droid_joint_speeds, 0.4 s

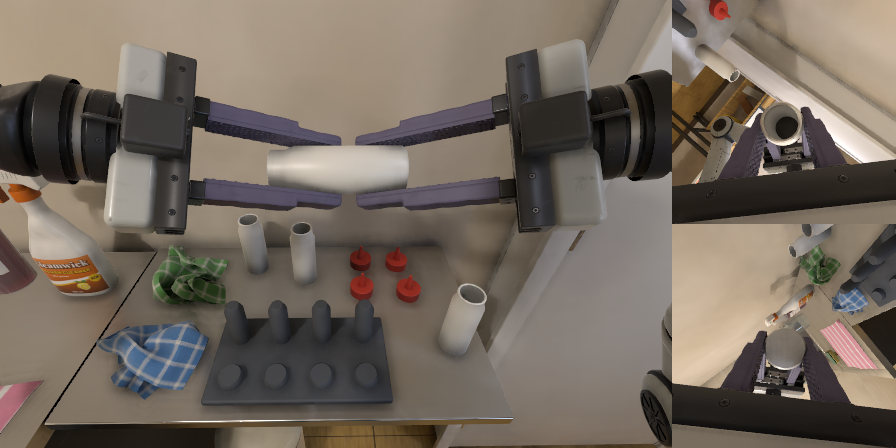R joints 50 23 -9 127 83 -88 -49, 425 -34 1238, 33 88 -34, -71 -1 -71, 46. L joints 62 45 -33 127 91 -59 -44, 425 11 1238, 33 -89 -33, 71 0 71, 45. Torso joints 396. Base. Head 0 37. Camera 157 0 1379, 80 0 -60, 0 -100 0

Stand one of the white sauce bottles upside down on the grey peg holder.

[0.00, 0.00, 0.00, 0.00, 0.00, 0.00, 0.00, 0.68, 0.00, 0.00, 0.00, 0.00, 0.00, 0.00, 0.00, 0.43, 0.000, 0.000, 0.000, 0.000, 0.00, 0.00]
